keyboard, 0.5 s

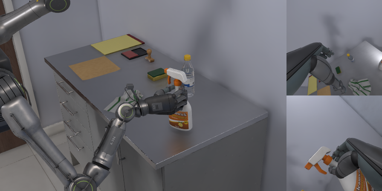R 89 774 1389, 55 1 83, 83 -12 -55, 23, tips 17 33 148, 25 74 149, 5 74 149, -14 79 144, -33 79 130. L -73 415 1617, 0 100 0, -85 0 -53, 114, tips 18 13 147, 25 -124 148, 5 -124 149, -15 -125 145, -33 -123 122. Camera 991, -3 50 87, 100 7 0

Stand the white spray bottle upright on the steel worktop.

R> a40 f18 s7 q1 j1 x15
